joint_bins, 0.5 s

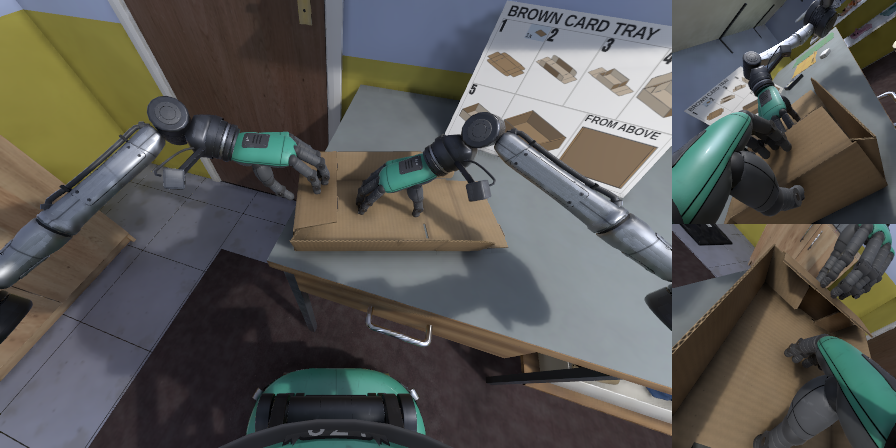R joints 55 47 -48 101 89 -71 -48, 490 -113 795, 1 3 -100, 8 100 3, 96, tips 16 -11 122, 21 106 124, 5 106 125, -13 107 121, -28 104 102. L joints 51 46 -41 102 109 -65 -59, 482 63 869, 1 -43 -90, 0 90 -43, 51, tips 15 -15 124, 22 -73 126, 3 -88 128, -12 -80 122, -28 -82 110. Torso joints 181. Base. Head 0 44. Camera 167 0 1216, 56 0 -83, 0 -100 0

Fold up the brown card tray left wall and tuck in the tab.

128 128 128 128 128 128 128 231 128 128 128 128 128 128 127 128 127 128 128 128 128 128 128 93 122 159 112 175 126 77 139 128 130 128 127 121 128 129 133 126 128 127 128 128 126 128 128 128 128 128 128 128
